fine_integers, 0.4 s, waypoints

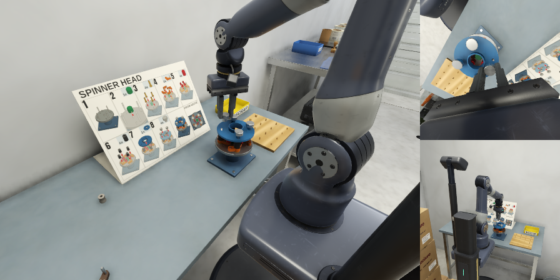R 372 -52 990, -1 0 -100, 51 86 -1, 24. Base. Camera 43 424 1314, 51 -62 -60, -76 -65 3
37158,-5203,99050,-8365,-30191,77,2426,0,0,0

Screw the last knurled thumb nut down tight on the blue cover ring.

37509,-4243,97093,-6365,-30733,-29,41,-5,-13,0
